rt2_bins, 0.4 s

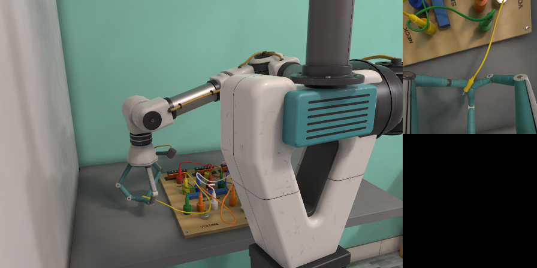R 504 116 15, 0 0 -100, -61 79 0, 5, tips 0 -12 165, 5 6 164, -4 6 165. Base. Camera -316 320 516, 86 -40 -31, -43 -90 -1

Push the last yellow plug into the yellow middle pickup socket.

0 128 127 206 126 130 90 255 128 128 128 128 128 128 128 128 128 128 128 128
